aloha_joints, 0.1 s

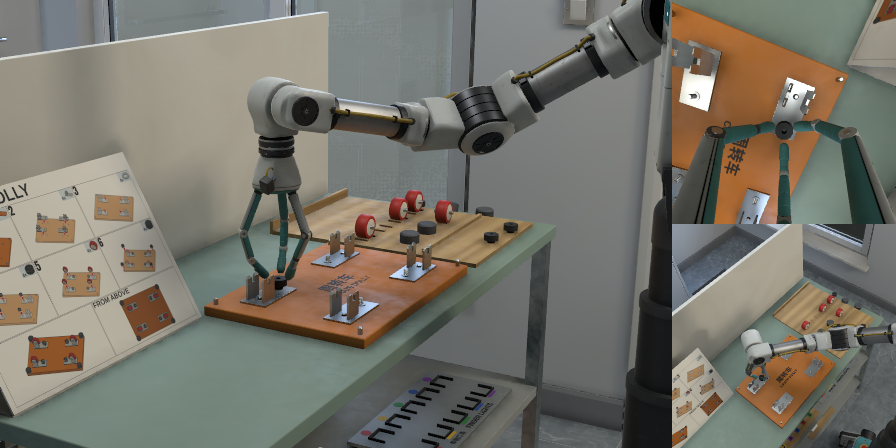R joints 54 3 -51 66 42 -102 69, 660 -11 55, 0 0 -100, 91 -41 0, 32, tips 0 -22 200, 19 12 199, -19 11 199. Torso joints 469. Base. Camera 142 1662 636, 23 -93 -27, -97 -24 0
[0.950, 0.052, -0.896, 1.151, 0.730, -1.777, 1.210, 0.18, 0.000, -0.022, 0.200, 0.019, 0.012, 0.199, -0.019, 0.011, 0.199, 0.469, 0.000, 0.000, 0.000]

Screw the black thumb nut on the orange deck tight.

[0.935, 0.054, -0.901, 1.148, 0.720, -1.754, 1.207, 0.21, 0.000, -0.025, 0.199, 0.022, 0.012, 0.199, -0.022, 0.012, 0.199, 0.469, 0.000, 0.000, 0.000]
